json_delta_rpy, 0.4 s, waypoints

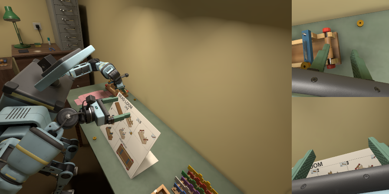R 505 -313 383, 94 35 -7, 34 -94 -3, 110. L 580 267 125, 40 37 -84, 14 -93 -34, 44. Base. Camera 459 -808 770, 25 80 -55, 97 -23 11

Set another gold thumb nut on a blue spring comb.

{"right": {"position": {"x": 0.1, "y": 0.1, "z": -0.1}}, "left": {"position": {"x": 54.3, "y": -22.8, "z": -20.6}, "rotation": {"roll": -10.5, "pitch": -15.4, "yaw": 23.8}}, "base": {"forward": 0.0, "left": -0.2, "turn_left": 0.0}}
